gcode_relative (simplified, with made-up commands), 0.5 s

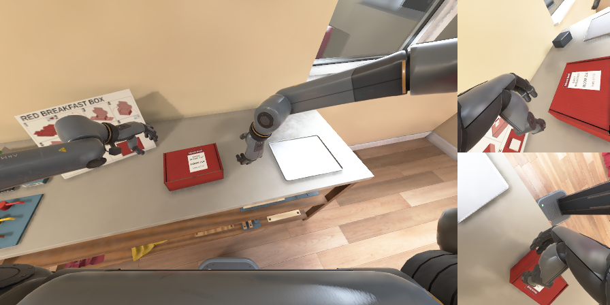R 519 -60 205, 65 42 -64, -64 -16 -75, 50, tips 17 13 123, 27 80 124, 6 80 125, -16 80 121. L 529 313 202, 13 -6 -99, -90 42 -14, 50, tips 17 -14 123, 27 -80 124, 6 -80 124, -16 -80 121. Base. Head 0 52. Camera 125 0 670, 62 0 -79, 0 -100 0

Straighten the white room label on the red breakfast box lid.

T1 G91 G1 X-0.7 Y-1.4 Z0.2 A0.0 B0.0 C0.0 S50.4
T2 G91 G1 X-2.7 Y-0.5 Z1.5 A0.0 B0.0 C0.0 S50.0
